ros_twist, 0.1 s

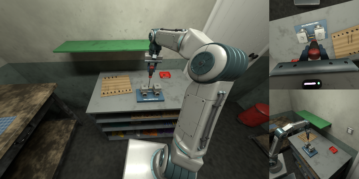R 571 114 299, 2 0 -100, -7 100 0, 31. Camera 3 161 673, 69 9 -72, 13 -99 0

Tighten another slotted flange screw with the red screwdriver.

twist: {linear: {x: -0.006, y: -0.006, z: -0.005}, angular: {x: 0.00, y: 0.00, z: 2.10}}
gripper: {position: 0.023}
